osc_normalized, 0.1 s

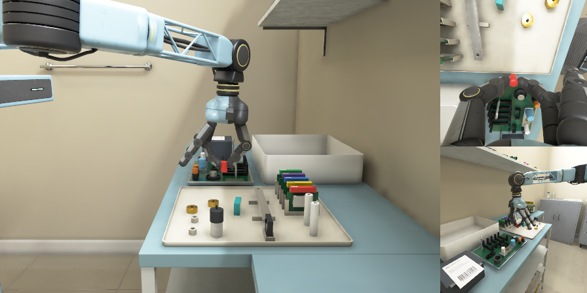R 728 96 88, -5 -1 -100, -99 -12 5, 12, tips 0 -19 175, 30 108 171, 0 16 177, -30 105 172. Camera 830 -856 321, -12 97 -20, 99 12 0

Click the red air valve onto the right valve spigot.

[-0.062, 0.122, 0.032, 0.000, 0.000, 0.000, 1.00, 0.000, 0.000, 0.000, 0.000, 0.000, 0.000, 0.000, 0.000, 0.000, 0.000, 0.000, 0.000]
